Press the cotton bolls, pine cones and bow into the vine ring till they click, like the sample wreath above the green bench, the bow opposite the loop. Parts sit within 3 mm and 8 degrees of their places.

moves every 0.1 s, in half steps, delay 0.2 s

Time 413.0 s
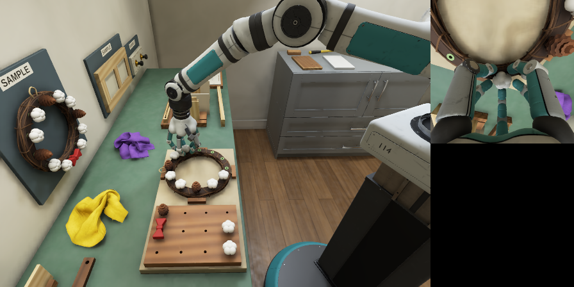C539 R470642424500600500415500552043t500471646i527491646m518523646r482524646l473491646e545523385

R497414476500502500500t500502500i499500500m499499500r501499500l501500500
R494420448500506500500
R492440419498512499500t500506497i492502497m495494497r505493497l508502497
R488466400498516499500t500502500i499500500m499500500r501499500l501500500
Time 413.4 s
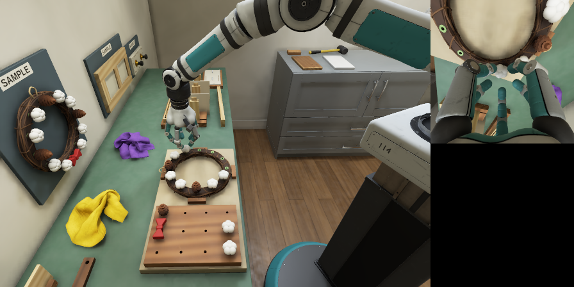C539 R469630422499600500415499553043t500471647i528491647m518524646r483523647l472491646e547513382

R486486393500520500500t500502499i498501499m499498499r502498499l502501499
R486498389500522500500t500506498i492503497m495493497r505493497l507503497
R486498389500522500500t500499500i500500501m501501500r500501500l499500500
R488498390500522500500t500504499i494502498m497496498r504495498l505502498
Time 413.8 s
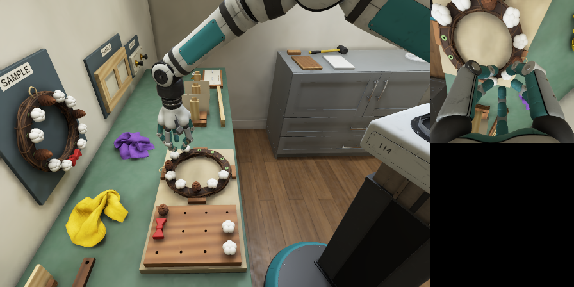C539 R467622403500600500421500562035t500474646i525492646m515521645r485520646l475492645e547504372

R487496392500522500500t500496502i505498503m503504503r497505503l496498503
R487498392498520499500i504499501r497504502
R486498393497520501500
R488502404499518502500
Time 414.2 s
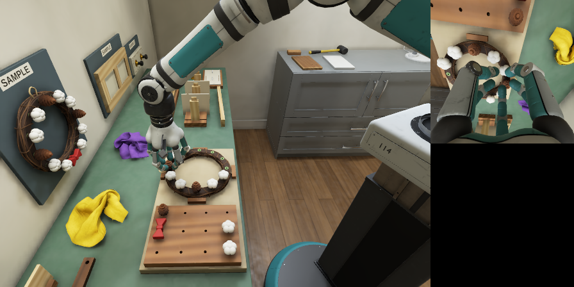C539 R463622379500600501433500574029t500477645i521493645m513518644r488517645l479493644e546501361

R492506419500514500500l499500500
R496514446500508500500
R499514470
R501508488
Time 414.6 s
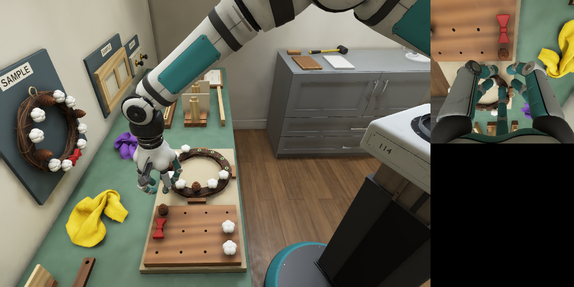C539 R460622359500600500443500582037t500474647i525492646m516521647r484522647l475492647e544501351

hold
hold
R502498501
hold
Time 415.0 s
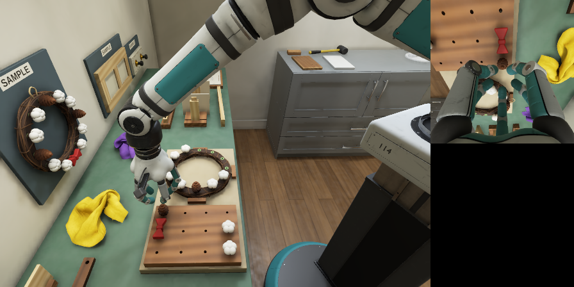C539 R460625355500600500444500583037t500474647i525492646m516521647r484522647l475492646e543503350

hold
R502500501
hold
hold
R502498501
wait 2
R504524501
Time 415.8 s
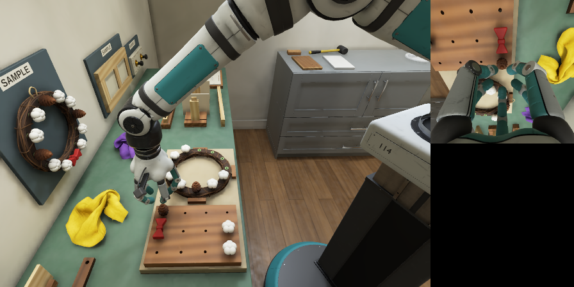C539 R459625355500600500444500583037t500474647i525492646m516521647r484522647l475492646e543503350

R504550501
R502570501
R500570500
R503556499
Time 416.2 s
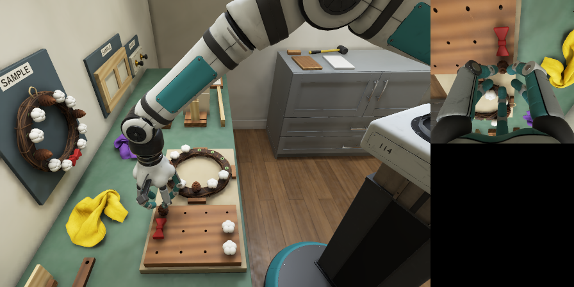C539 R460632355500600500444500583037t500474647i525492646m516521647r484522647l475492646e541506350

R503534499t500502500i499500501m499498500r501499500l501501500
R502514501499500502500t500505500i496501501m497496500r503496500l504502500
Ri496501500
R503500499t500505500i494502500m496496500r503496500l505501500
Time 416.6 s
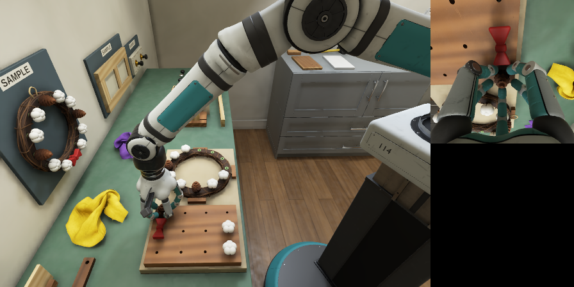C539 R460643355500600500444500583036t500475647i525492647m515521647r485521647l475492647e538514350

Rt500505500i494502500m496495500r503496500l505501500
R503498499t500500499m499499500r501498500l505501500
Rt500504498i495501498m497495497r503496498l504501498
R502496501t500511494i486504491m491487491r509488492l513504492
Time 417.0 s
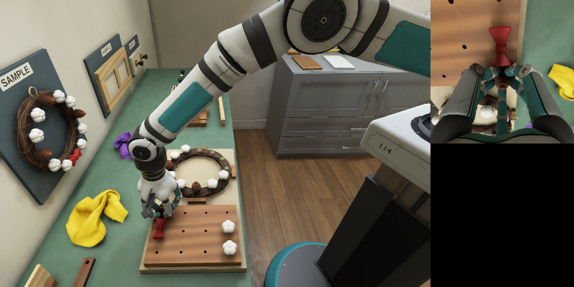C539 R460643355500600500444500583027t500479647i521493648m512518648r487518647l479493647e538515350

R502478501t500517491i477507485m486480485r514481486l521507486
R502456501t500519490i475508483m484478483r515479484l524508484
R506432509t500518490
R510420524m485479484l522507486
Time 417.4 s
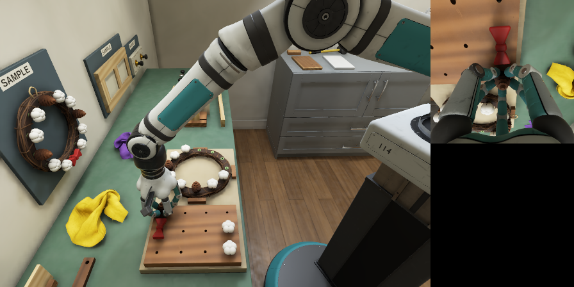C539 R459641355500600500444500583025t500480646i519494647m512516646r488517646l481494646e538514350

R518430551
R527452577
R531476594
R532490599
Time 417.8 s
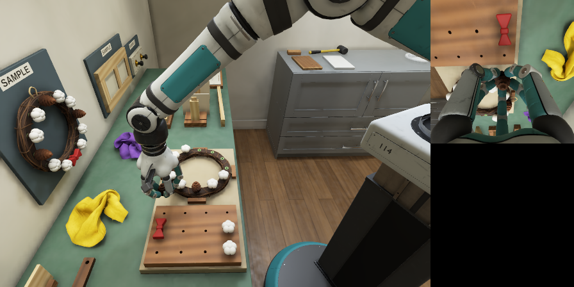C539 R462626363500600500444500583024t500480646i519494646m511516646r488516646l481494646e543503353

R533498600
R533498600
R534498599
R534498599
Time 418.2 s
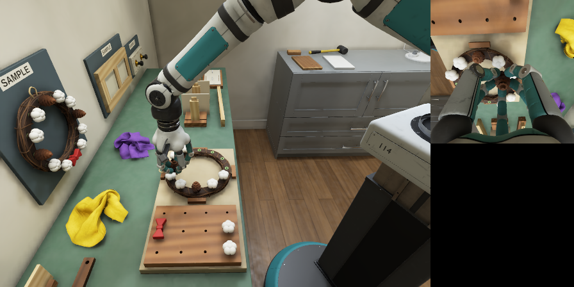C539 R468625384500600499444500583024t500480646i519494646m511516646r488516646l481494646e547499363

R534498599
R534498599
R534498599
R534502596r516481485
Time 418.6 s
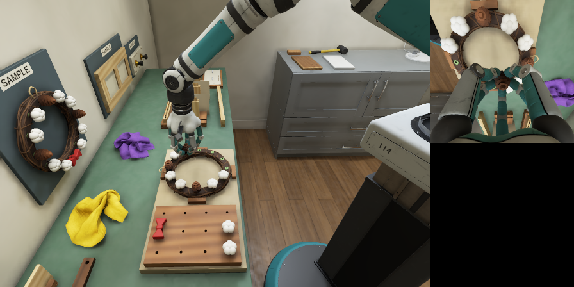C539 R475625405500600499444501583024t500480646i519494646m511516646r488516646l481494646e550499373

R530518584
R526536569
R515540542
R508536517
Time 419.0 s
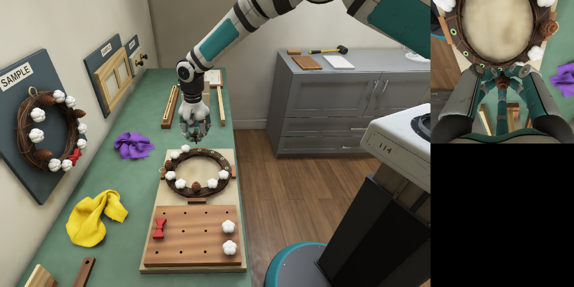C539 R482628424500600499444501583024t500480646i519494646m512516646r488517646l481494646e553503383

R503524502
R503510499
hold
R504498498
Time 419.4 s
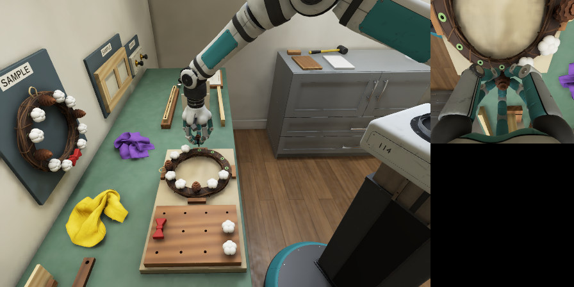C539 R483635428500600500444500583024t500480646i519494646m512516646r488517646l481494646e552509387

hold
hold
hold
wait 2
R502496497
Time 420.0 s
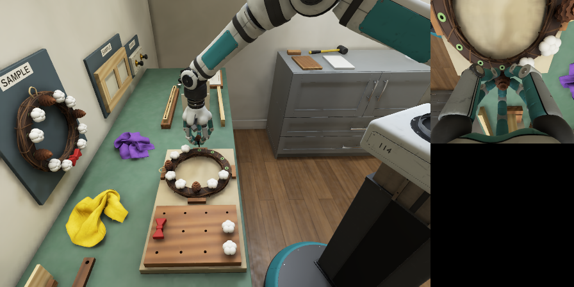C539 R483635428500600500444500583024t500480646i519494646m512516646r488517646l481494646e552509387

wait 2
R503498499
hold
R503502499
R503510499
R503520499
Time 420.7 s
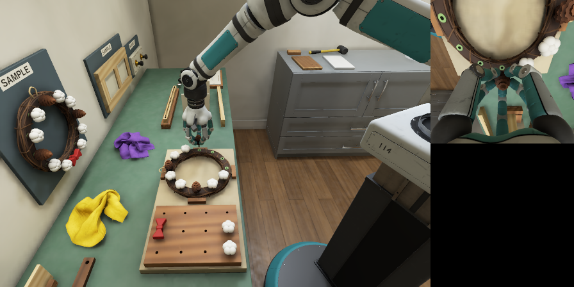C539 R483635428500600500444500583024t500480646i519494646m512516646r488517646l481494646e552509387

R503528499
R503536499
R504542498
R503536499
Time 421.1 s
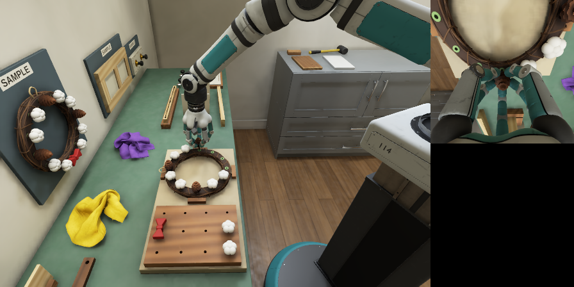C539 R483639428500600500444500583024t500480646i519494646m512516646r488517646l481494646e551512388

R503526499r514480486l523508486
R503514499
R503494499
R503484499
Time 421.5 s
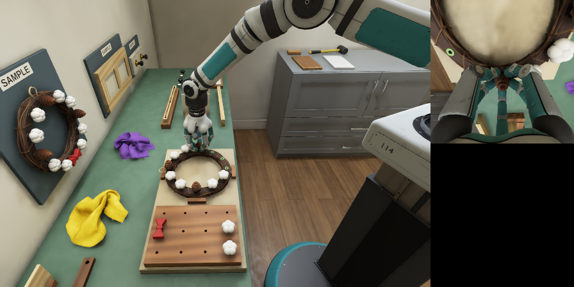C539 R483643428499600500444500583024t500480646i519494646m512516646r488516646l482494645e550515388

R503482499
R503484499
hold
R502492501
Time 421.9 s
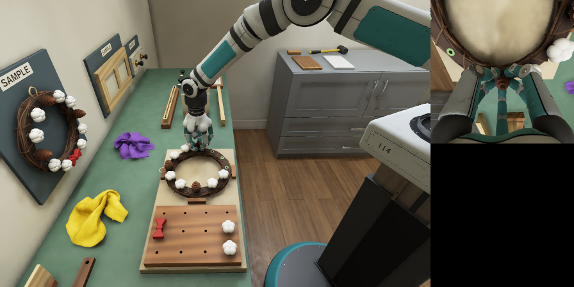C539 R483642428500600499444501583024t500480646i519494646m512516646r488516646l482494646e550513388

hold
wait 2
R502502501
R502508501t500514493i481506489m488484490r511485490l518506490
R502508501t500505498i493502497m496494497r504495497l506502497
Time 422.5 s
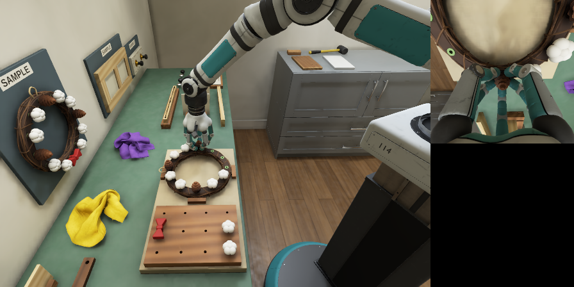C539 R483641428500600500444500583024t500480646i519494646m512516646r488516646l482494646e550513388

Rt500499500i501500500m501500500r500500499l500499500
Rr500501500
R503500499m500501500l500500499
Rt500500499i500500499m500501500r500501500l499500500
Rt500498500i502499500m501502500r498502500l497500500
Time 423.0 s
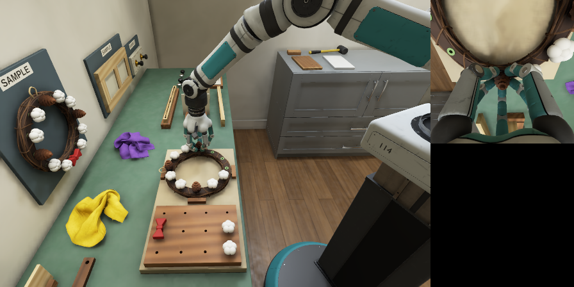C539 R483643428500600500444500583028t500478647i521493647m513517647r487517646l480493646e550514388

Rt500495500i505498500m503505500r497504500l495499500
Rt500494500i505498500r497504500l495499500
Rt500497500i503499500m502503500
R501492498i501500500
R501476498
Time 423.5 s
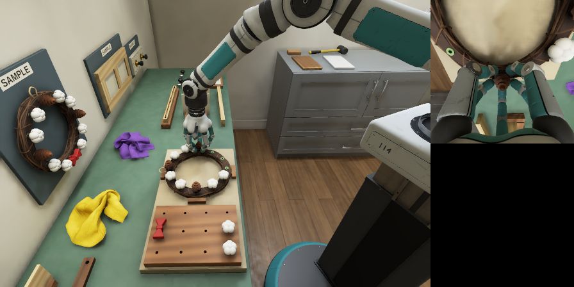C539 R483643428500600500444500583036t500473647i525491647m515521647r485520646l476492646e550514388

R502456497
R507430490
R510414475500498500500t500498500i501500500m501502500r499502500l498499500
R514420447500496500500
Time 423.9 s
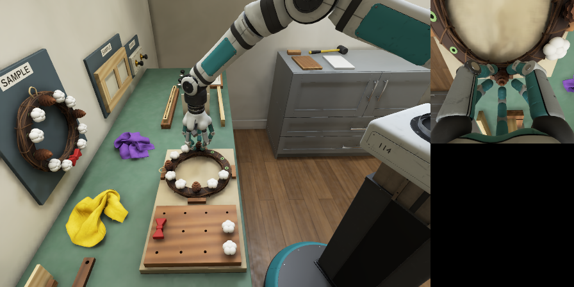C539 R483639428500600500444500583039t500473647i526491647m516522647r484522646l474492646e551511387

R521442420500492500500t500499500m501501500
R525466403500488500500i501500500
R528484395498486499500
R528496391498484499500
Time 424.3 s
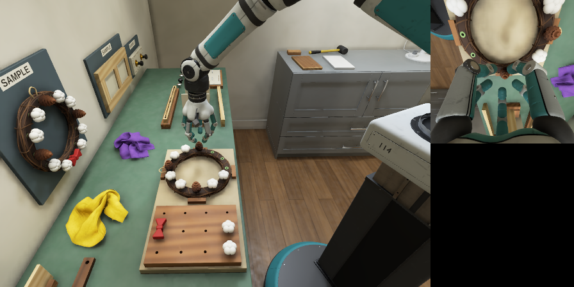C539 R485623418499600500441500581042t500471647i527491647m517523647r483523646l473491646e556496380

R528498391500484500500
R528498391500484500500
R530498392498486499500
R529498394498486499500
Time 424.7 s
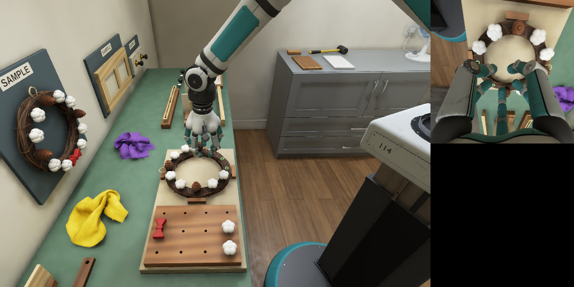C539 R491622395500600500432500574042t500471647i527491647m517523647r483524646l472491646e558486369

R527498393500484500500
R527498393500484500500
R527498393498484499500
R527498393498484499500
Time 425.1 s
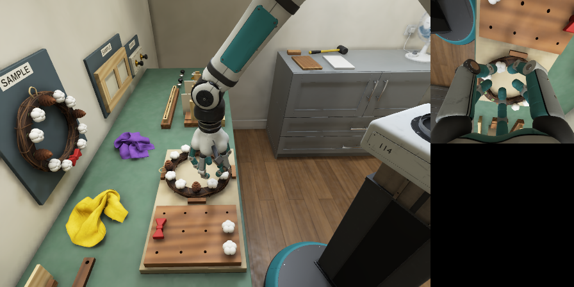C539 R496622372500600500425500566042t500471647i527491647m517523647r483524646l472491646e560481358

R529500394498484499500
R529498394499486502500
R527498397499486502500
R524504408498486499500
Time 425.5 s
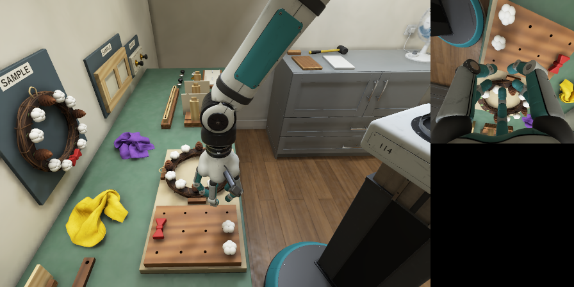C539 R502622349500600500417500556042t500471647i527491647m517523647r483524646l472491646e563477347

R520508421498490499500
R514512447
R509514472
R504510491
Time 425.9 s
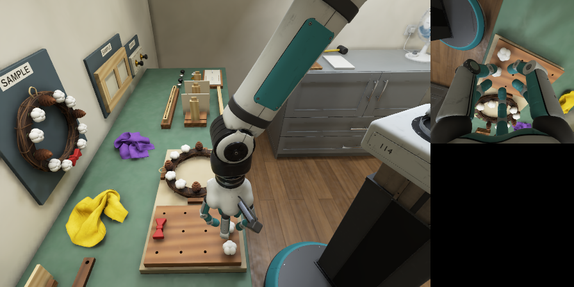C539 R507623329500600500412500548042t500471647i527491647m517523647r483524646l472491646e564476337

hold
R502498501500498500500
hold
hold
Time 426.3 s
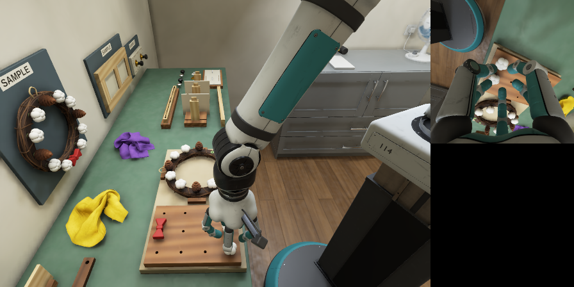C539 R508625325500600500412500548042t500471647i527491647m517523647r483524646l472491646e563477335

hold
hold
R501500503
R499500504
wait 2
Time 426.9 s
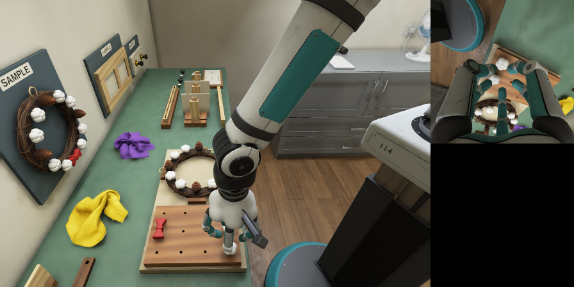C539 R508625325500600500412500547042t500471647i527491647m517523647r483524646l472491646e563477335

hold
R502524501
R502552501
R502570501
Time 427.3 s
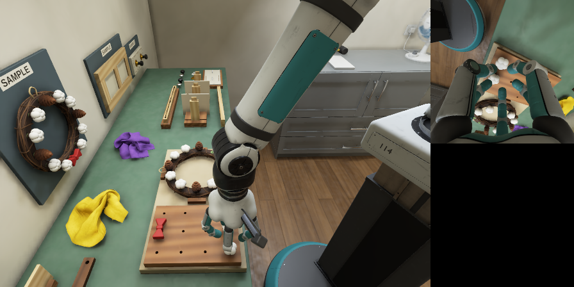C539 R507625325500600500412500547042t500471647i527491647m517523647r483524646l472491646e563477335

R502572501499500502500
R502556501
R503534502t500502500i498500500m499499500r500499500l501501500
R503516502t500505500i495501500m497496500r502497500l504502500
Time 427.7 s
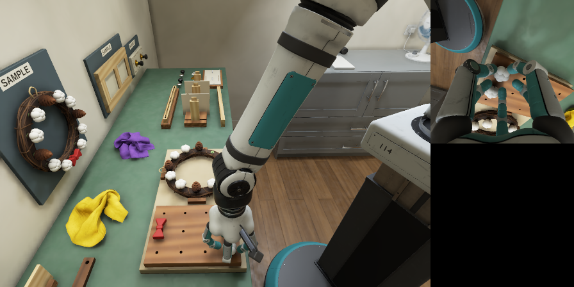C539 R508640325500600500412500547042t500471647i527491647m517523647r483524646l472491646e555486333

hold
Rt500505500i495502500m497496500r503497500l504501500
Rt500505500i495502500m497496500r503497500l504501500
Rt500500499i499500500m500499500r503497500l504501500
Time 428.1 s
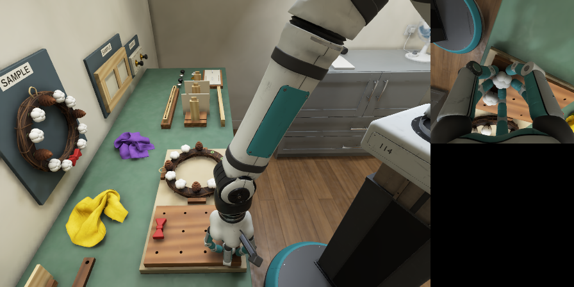C539 R508643325500600500412500547035t500475647i524492647m515521647r484521646l475492646e552489333

Rt500502499i498501499m499498499r500499500l501500500
R502496501t500509496i489504494m493490494r506492495l510503495
R502480501t500515493i480507489m487482489r511485490l518506490
R501458503m488483489
R499434512i482505490
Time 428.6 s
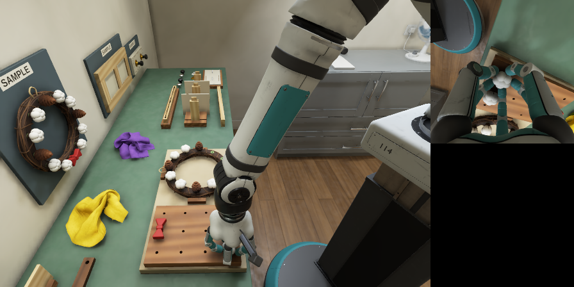C539 R508643325500600500412500547033t500476647i522493647m514520647r485520647l477493647e553489333

R499420526m489484490l516505491
R496430555t500514493i481506489m488483489r512485490l517505490
R491452584
R487476600498498499500t500513493i482505490m489484490r511487491l516505491
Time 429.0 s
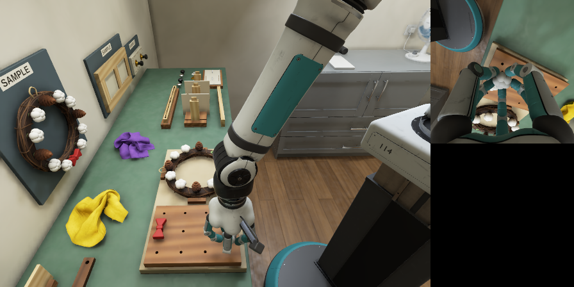C539 R507631327499600500412499547031t500478646i521493646m514519647r486519646l478493646e560481336

R488490606500496500500t500513494i482505491
R490498607501496498500
R491500605501496498500
R491500605t500515492i480506488m487483488r512485490l518505490
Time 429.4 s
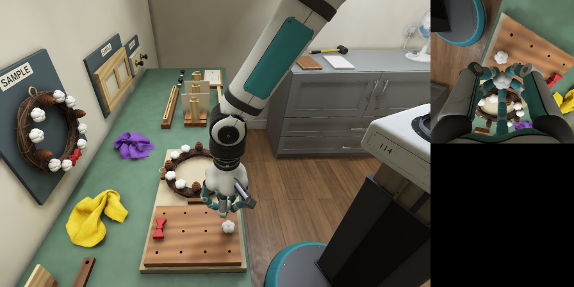C539 R505624347500600499411500546031t500478646i521493646m514519647r486519646l478493646e562477346

R489498604502496501500t500513494i482505490m488485490r510487492l516505492
R489498604t500514493i481506489m487484489r511486491l517505491
R489498604502496501500t500513494i482505491m488485491r511487492l516505492
R489498604
